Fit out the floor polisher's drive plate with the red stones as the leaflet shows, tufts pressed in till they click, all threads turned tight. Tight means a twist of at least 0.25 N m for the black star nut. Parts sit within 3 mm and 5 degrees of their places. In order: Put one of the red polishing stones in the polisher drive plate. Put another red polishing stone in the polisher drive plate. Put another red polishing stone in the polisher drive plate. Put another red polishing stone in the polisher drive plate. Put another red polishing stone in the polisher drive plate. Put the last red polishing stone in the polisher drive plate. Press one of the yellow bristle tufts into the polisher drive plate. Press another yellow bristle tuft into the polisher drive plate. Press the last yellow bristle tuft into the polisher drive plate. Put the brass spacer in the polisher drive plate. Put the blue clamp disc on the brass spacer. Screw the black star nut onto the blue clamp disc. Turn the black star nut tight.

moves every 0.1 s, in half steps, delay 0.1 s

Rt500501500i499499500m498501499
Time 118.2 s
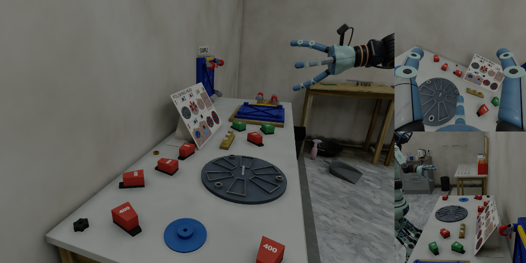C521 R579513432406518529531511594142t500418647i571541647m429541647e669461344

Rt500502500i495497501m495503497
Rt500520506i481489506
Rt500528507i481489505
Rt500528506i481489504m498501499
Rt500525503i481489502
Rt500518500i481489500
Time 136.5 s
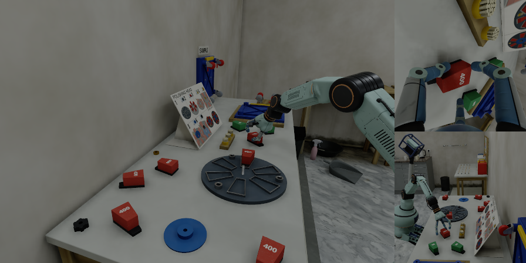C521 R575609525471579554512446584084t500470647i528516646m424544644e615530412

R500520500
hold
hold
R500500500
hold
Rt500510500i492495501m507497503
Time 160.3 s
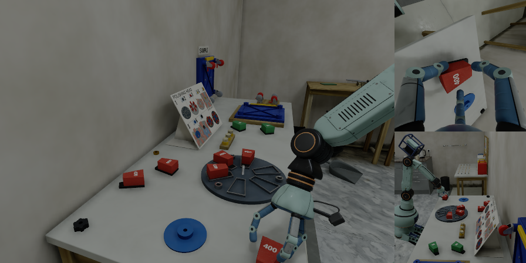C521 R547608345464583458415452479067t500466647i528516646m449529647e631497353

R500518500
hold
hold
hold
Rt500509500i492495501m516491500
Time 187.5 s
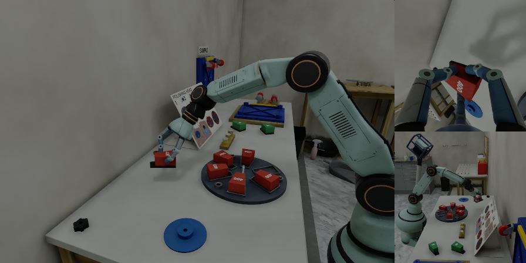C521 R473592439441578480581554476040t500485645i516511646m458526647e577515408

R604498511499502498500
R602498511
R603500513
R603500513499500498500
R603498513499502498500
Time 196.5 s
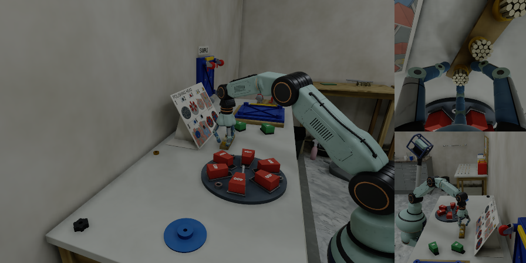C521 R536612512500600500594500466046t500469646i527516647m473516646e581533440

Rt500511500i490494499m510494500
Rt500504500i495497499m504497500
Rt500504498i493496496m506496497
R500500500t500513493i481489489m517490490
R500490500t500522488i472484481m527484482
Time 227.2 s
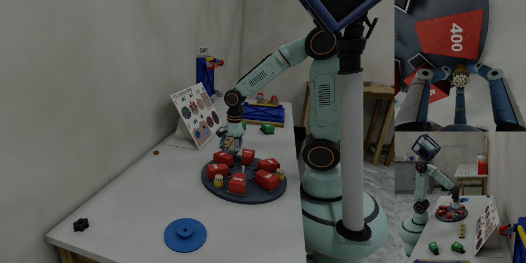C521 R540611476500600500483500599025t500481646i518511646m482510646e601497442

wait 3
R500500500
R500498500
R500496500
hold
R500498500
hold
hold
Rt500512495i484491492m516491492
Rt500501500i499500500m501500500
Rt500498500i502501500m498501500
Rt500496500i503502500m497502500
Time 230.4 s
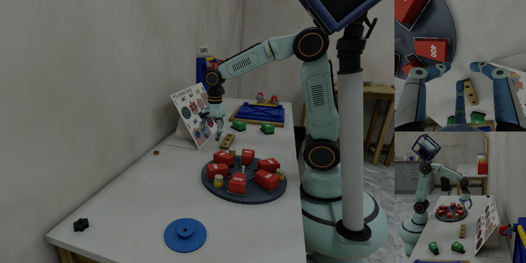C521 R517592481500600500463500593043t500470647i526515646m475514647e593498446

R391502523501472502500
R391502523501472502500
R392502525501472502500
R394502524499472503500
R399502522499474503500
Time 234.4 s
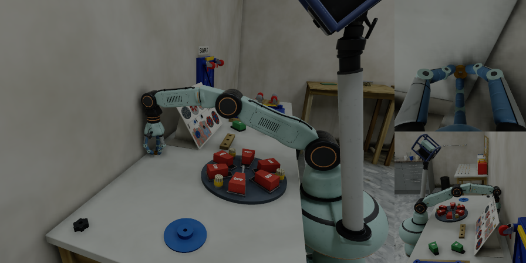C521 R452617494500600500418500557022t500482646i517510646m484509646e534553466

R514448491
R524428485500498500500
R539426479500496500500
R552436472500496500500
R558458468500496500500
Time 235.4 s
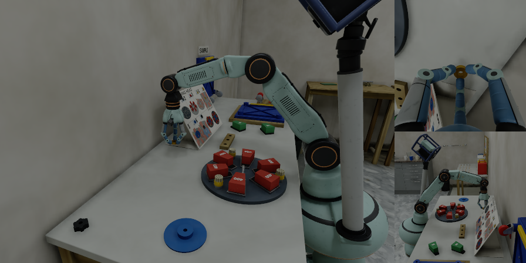C521 R478598479500600500414500552022t500482646i517510646m484509646e557518456

R593498446499492498500
R597498445499492498500
R597498445499492498500i486490492
R595498446499494498500
R595498446499494498500
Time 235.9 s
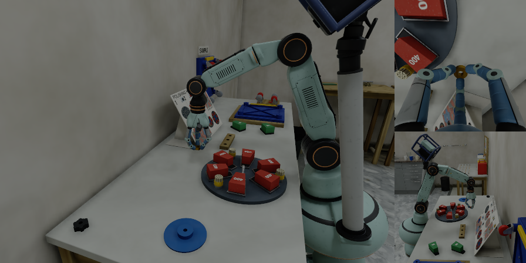C521 R504598465500600501411499545022t500482646i517510646m484509646e580503448

R597498445499492498500
R599498444499492498500
R597498445499492496500
R591498447499492496500
R584498452499494498500
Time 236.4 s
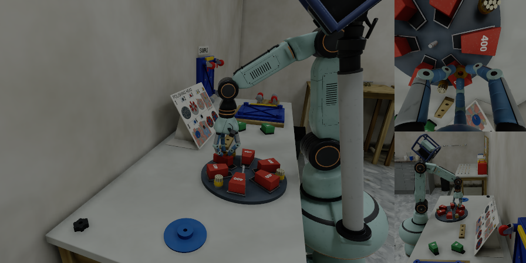C521 R531598450500600501408500539022t500482646i517510646m484509646e606496444

R569506462497496499500
R549516471497496499500
R525522482
R511522494
R502514499499500498500
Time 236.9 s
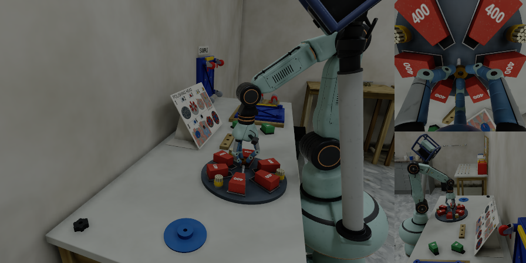C521 R545601442500600500406500535022t500482646i517510646m484509646e621496445

hold
hold
R500500500
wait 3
R502504499
R506508500
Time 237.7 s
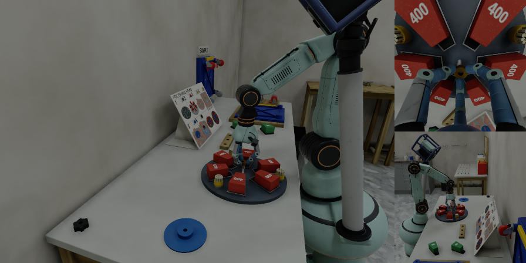C521 R545603442501600500406501535022t500482646i517510646m484509646e619496445

R506510500
R502510499499500503500
R500510500
R500510500
R500512500t500512494m514491492
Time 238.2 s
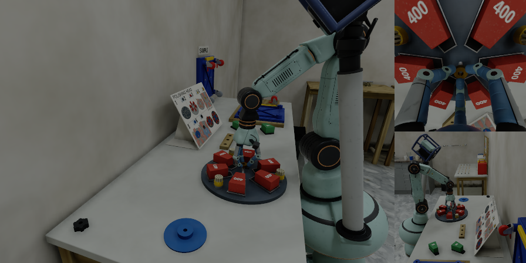C521 R546605442500600500406500535022t500482646i517510646m484509646e619496444

R500512500
R499512498
R499510498
R500510500
R500512500
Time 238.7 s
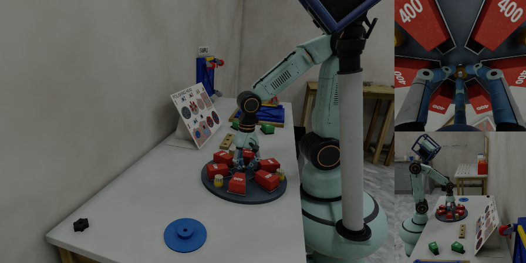C521 R546608442500600500406500535022t500482646i517510646m483509646e617496444

R500512500
R500512500
R501510497
R501510497
R500512500
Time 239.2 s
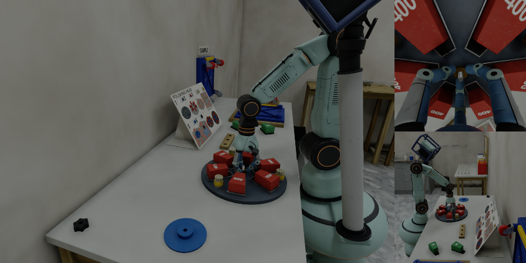C521 R546612442500600500406500535022t500482646i517510646m483509646e615496444

R500512500
R499512498
R500508500
Ri487489493m516492492
hold
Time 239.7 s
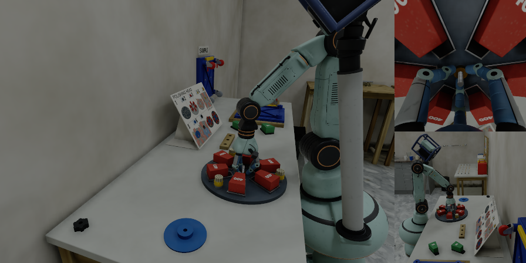C521 R546614442500600500406500535022t500482646i517510646m483509646e612496444

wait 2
Rt500508496i490493495m511494495
Rt500502499i497498499m503498499
Rt500499500i501501500m499501500
Rt500497500i503502500m497502500
Rt500495500i505502500m495503500
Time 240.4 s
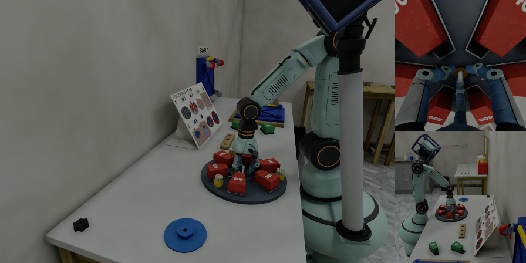C521 R546614442500600500406500535024t500481646i518510646m483510646e612496444

Rt500490500i508505500m491505500
Ri506503500m493504500
hold
hold
hold
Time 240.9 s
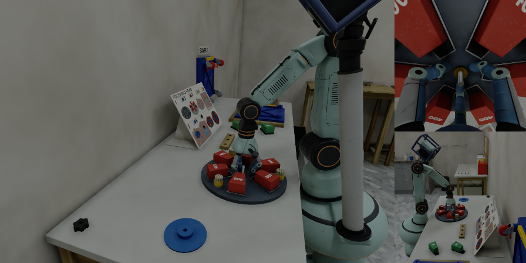C521 R546614442500600500406500535043t500470646i526515646m474515646e613496444

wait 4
R500488500t500493500i506504500m494504500
R499476498
R495456493
R486440484
R473440467
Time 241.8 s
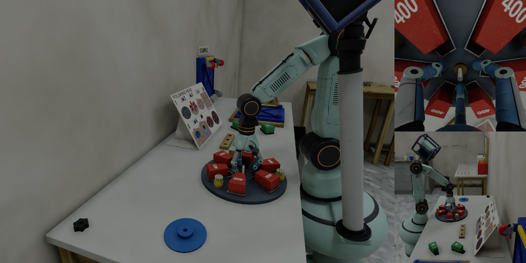C521 R546609441500600500406500535056t500463646i531518646m469518646e616496445

R460452449
R447472432
R441490422
R437500417
R437502417500500500500
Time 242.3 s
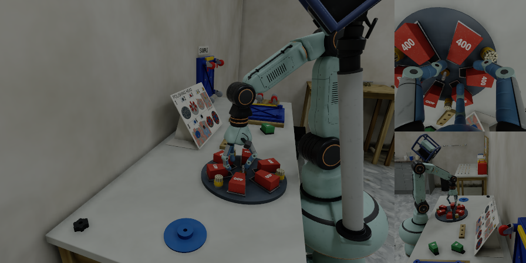C521 R534598426500600500406500535058t500463646i532518646m468519646e609496448

R437502417
R435502415
R435502417
R435502415
R436502415
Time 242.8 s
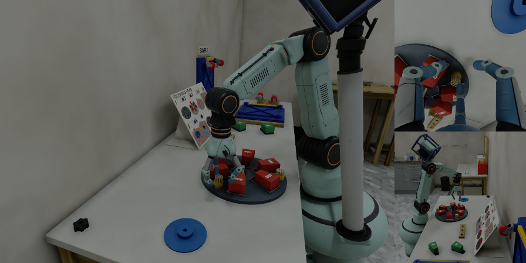C521 R517598404501600501406500535058t500463646i532518646m468519646e587500440

R437506417
R437516417498498501500
R438528419
R443546427
R452556439
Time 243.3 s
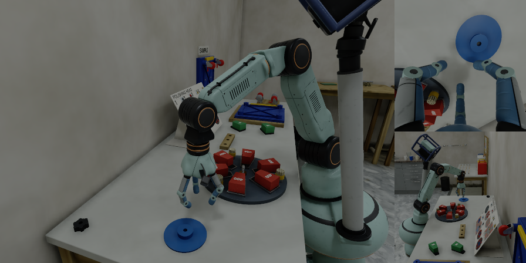C521 R500601381501600501406501534058t500463646i532518646m468519646e567509426

R465550457
R480534475
R492516490
hold
hold
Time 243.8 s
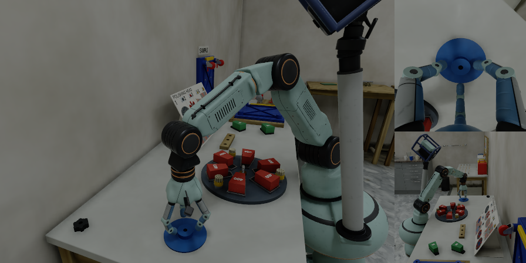C521 R493611370501600500406501534058t500463646i532518646m468519646e558518417

hold
hold
hold
R499504498
R499510498
R499518498
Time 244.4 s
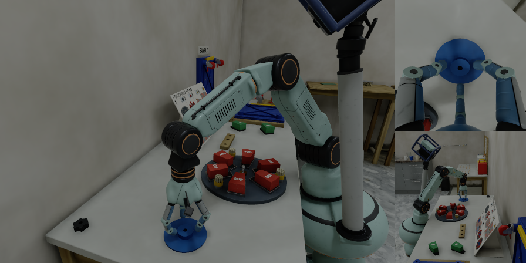C521 R492612370500600500406500534058t500463646i532518646m468519646e558518417

R502524499
R502522499
R500514500
hold
R500502500
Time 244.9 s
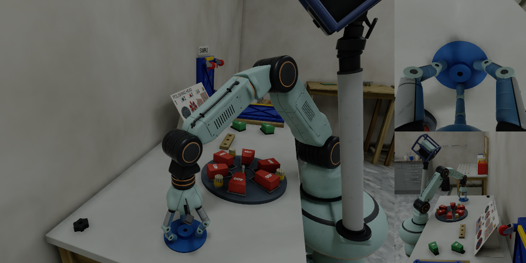C521 R493616370500600500406500534058t500463646i532518646m468519646e557519416

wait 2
R500502500t500511500i491494500m509494500
Rm510494500
Rt500511500i491494500m510494500
Rt500501500i499499500m502499500
Rt500508496i490495495m511494495
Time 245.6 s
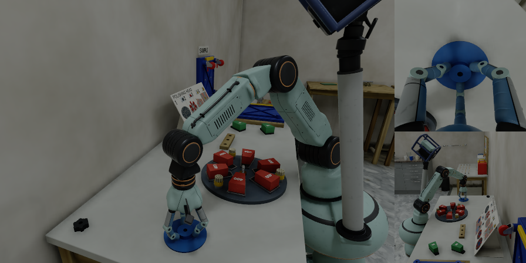C521 R493616370500600500406500534041t500472647i525514646m475514647e557519416

Rt500516492i480489490m520488489
R501494504t500520491i476486487m525485486
R505480507i477487488m523486487
R513458519
R525440533
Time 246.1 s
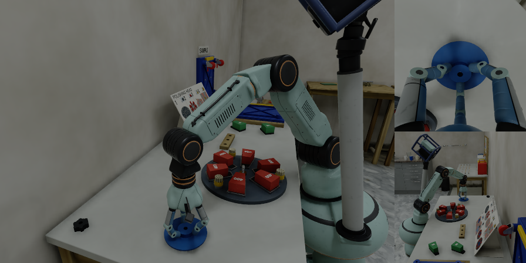C521 R493615370500600500406500534038t500473645i523513645m477514646e557518417

R538430552
R550432565
R555450573
R558470577500502500500
R559486578
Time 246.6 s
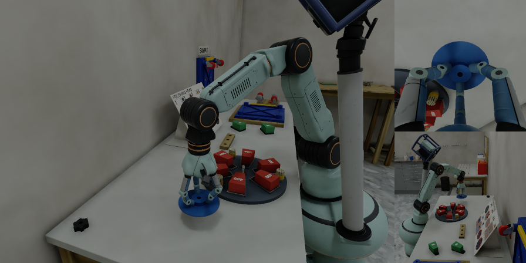C521 R504599385500600500406500534038t500473645i523514645m476513645e572506430

R560494580
R560498580
R561500578
R561500578i479486488
R559498578
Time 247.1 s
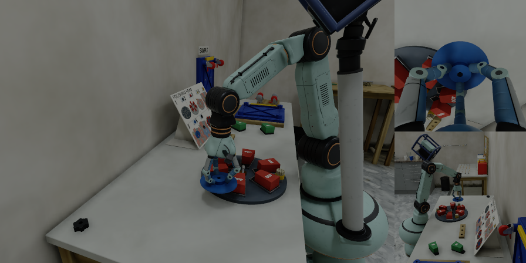C521 R520597407499600499406500535037t500473645i523514645m476513645e591499443

R559498578
R560498580
R560500580
R558500577
R550502567
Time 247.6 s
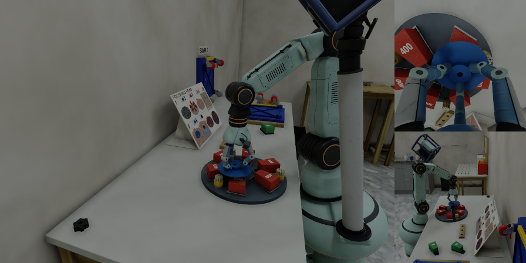C521 R536598429499600499406500535037t500473645i523513645m476513645e612496448

R542506555
R529512538
R517516523
R507510512
hold
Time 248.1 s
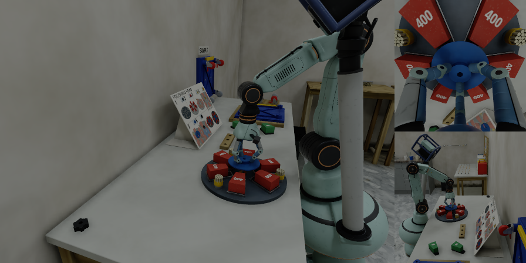C521 R546600441499600500406500535037t500473645i523513645m476513645e622496445

Ri479485489
hold
hold
R500502500
R498506501
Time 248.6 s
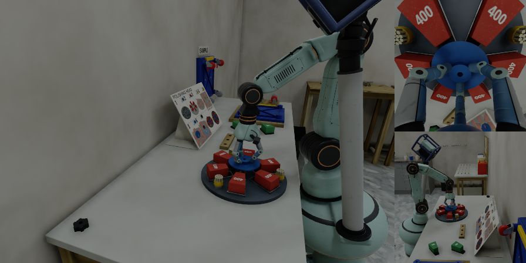C521 R546601442500600500406500535037t500473645i523513645m477513645e622496445

R498510501
R498510501
R500510500
R500510500
R500510500
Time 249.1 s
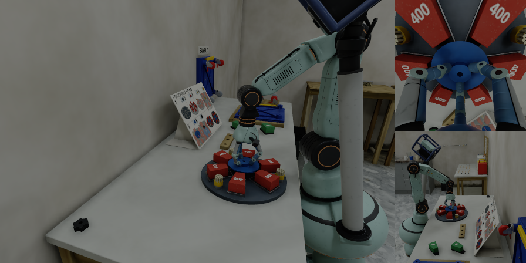C521 R546603442500600500406500535037t500473645i523513645m477513645e620496445

R500510500
R500512500
R500512500
R500510500
R500508500
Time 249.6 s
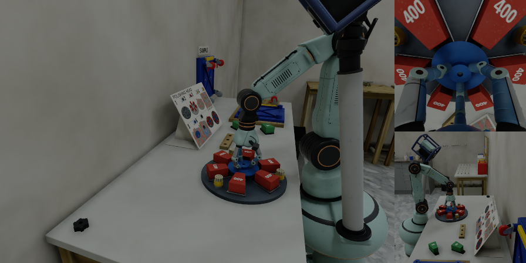C521 R546607442500600500406500535037t500473645i523513645m477513645e618496445

R500510500
R500510500
R500510500
R500510500
R500510500
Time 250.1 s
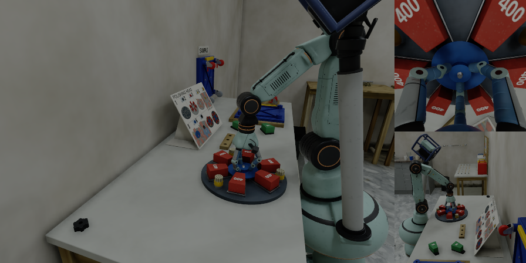C521 R546609442500600500406500535037t500473645i523513645m477513645e616496445

R500508500
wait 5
Rt500510496i489492495m512493495
R500500500t500499500i499500500m501500500
Rt500498500i502501500m498501500
Rt500496500i503502500m497502500
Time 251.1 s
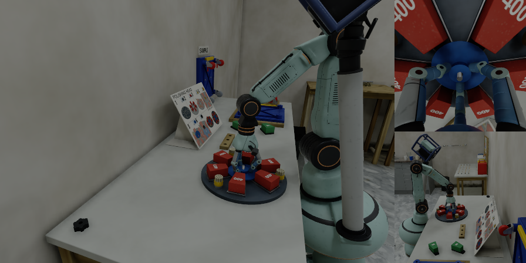C521 R546611442500600500406500535040t500471646i524514646m476514646e615496444

R500500500t500493500i506503500m494504500
Rt500493501i508504501m493505501
Ri506504501
Rm497502501
Ri503502501
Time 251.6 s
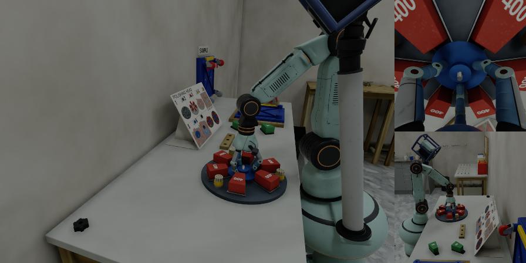C521 R546611442500600500406500535057t500463647i531518646m469518646e615496445

Rm498501501
R500500500i501501501m499500500
R501492502t500508498i491495498m509494498
R500478500499498498500t500516495i481489493m519489493
R491458499500494500500t500520493i475486489m525486489
R477442496500490500500t500495502i506503502m494504502
R455446493499478503500i514508506
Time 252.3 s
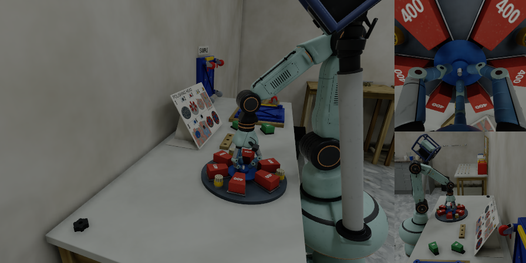C521 R545606442500600500406500533023t500478642i516509641m484509641e618496445

R434460488500468504500
R413478485500458504500m493504502
R402492483500450504500
R395498481500448506500
R395498481501448508500
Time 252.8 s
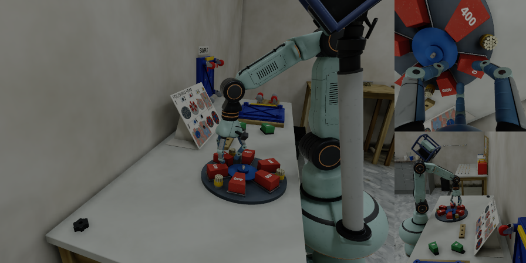C521 R526596439497600499400497501052t500466647i530517647m471517647e606496445

R395498481501448508500
R398498482501448508500
R395500481502448510500
R395500481502448510500
R398498482502448510500
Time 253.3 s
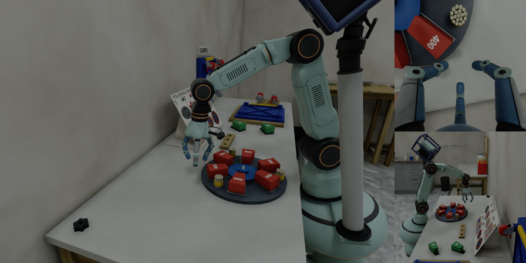C521 R497595433491600497412491453052t500466647i530517647m471517647e583501444

R398498482503448509500
R396498483503448509500
R398498482503448509500
R400498484504450511500
R405498484506454511500
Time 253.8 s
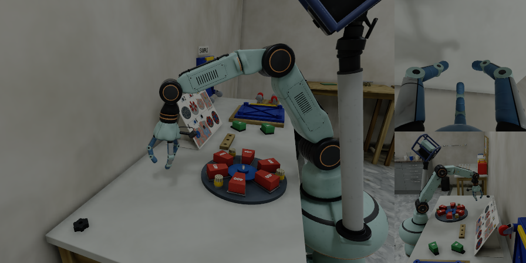C521 R469595428486599495446488417052t500466647i530517647m471517647e561512441

R413498485505458509500
R420498487503460509500
R427498488503464509500
R434498490505468507500
R443498489505474507500
